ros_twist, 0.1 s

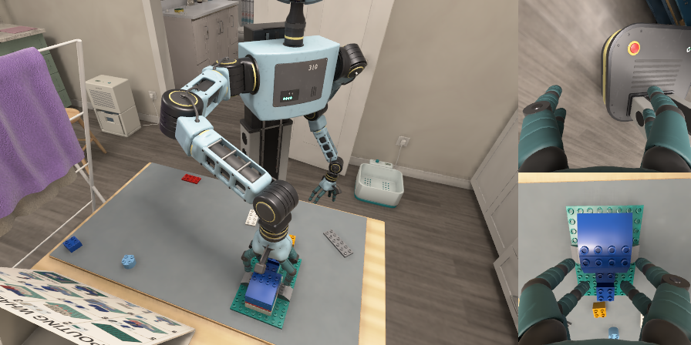R 549 -319 902, 0 0 -100, -71 -70 0, 81, tips 19 -47 131, 19 50 131, -19 31 130, -19 -30 130. L 59 268 468, 0 -18 -98, 0 -98 18, 112, tips 19 66 131, 19 -66 131, -19 -66 131, -19 66 131. Base. Camera 876 -520 1499, -70 35 -62, 43 90 3

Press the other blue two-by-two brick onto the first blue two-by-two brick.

right_twist: {linear: {x: 0.006, y: -0.003, z: 0.084}, angular: {x: 0.00, y: 0.00, z: 0.00}}
right_gripper: {position: 0.070}
right_thumb: {thumb_x: 0.000, thumb_y: 0.000, thumb_z: 0.000}
right_index: {index_x: 0.000, index_y: -0.035, index_z: 0.000}
right_middle: {middle_x: 0.000, middle_y: 0.000, middle_z: 0.000}
right_ring: {ring_x: 0.000, ring_y: 0.000, ring_z: 0.000}
left_twist: {linear: {x: 0.000, y: 0.000, z: 0.000}, angular: {x: 0.00, y: 0.00, z: 0.00}}
left_gripper: {position: 0.112}
left_thumb: {thumb_x: 0.000, thumb_y: 0.000, thumb_z: 0.000}
left_index: {index_x: 0.000, index_y: 0.000, index_z: 0.000}
left_middle: {middle_x: 0.000, middle_y: 0.000, middle_z: 0.000}
left_ring: {ring_x: 0.000, ring_y: 0.000, ring_z: 0.000}
cmd_vel: {linear: {x: 0.000, y: 0.000}, angular: {z: 0.00}}
